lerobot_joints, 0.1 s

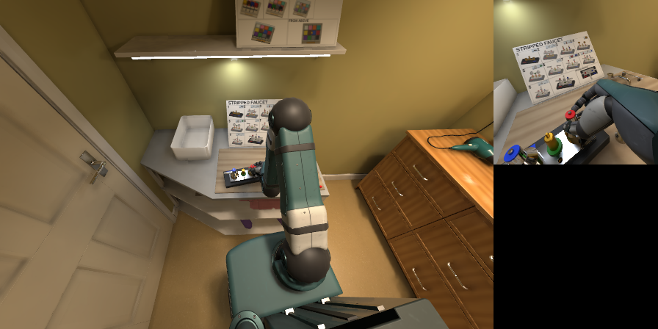R joints 3 44 140 -66 66, 542 8 107, 62 51 -59, 64 -77 0, 13, tips 15 27 124, 16 66 125, 7 44 64. Torso joints 655. Base. Head -12 52. Camera 14 157 821, 61 -13 -78, -21 -98 0
{"j1.pos": 3.5, "j2.pos": 44.3, "j3.pos": 140.0, "j4.pos": -66.1, "j5.pos": 65.8, "grip.pos": 14, "thumb_x.pos": 15.2, "thumb_y.pos": 27.3, "thumb_z.pos": 124.3, "index_x.pos": 15.8, "index_y.pos": 66.3, "index_z.pos": 125.4, "middle_x.pos": 6.7, "middle_y.pos": 44.5, "middle_z.pos": 63.8, "t1.pos": 655.4, "forward.pos": 0.0, "left.pos": 0.0, "turn_left.pos": 0.0, "pan.pos": -12.1, "tilt.pos": 51.6}

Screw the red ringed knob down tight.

{"j1.pos": 3.4, "j2.pos": 42.7, "j3.pos": 139.8, "j4.pos": -62.4, "j5.pos": 63.2, "grip.pos": 14, "thumb_x.pos": 15.4, "thumb_y.pos": 27.0, "thumb_z.pos": 124.3, "index_x.pos": 15.7, "index_y.pos": 66.5, "index_z.pos": 125.4, "middle_x.pos": 6.7, "middle_y.pos": 42.8, "middle_z.pos": 71.1, "t1.pos": 655.6, "forward.pos": 0.0, "left.pos": 0.0, "turn_left.pos": 0.0, "pan.pos": -12.1, "tilt.pos": 51.6}
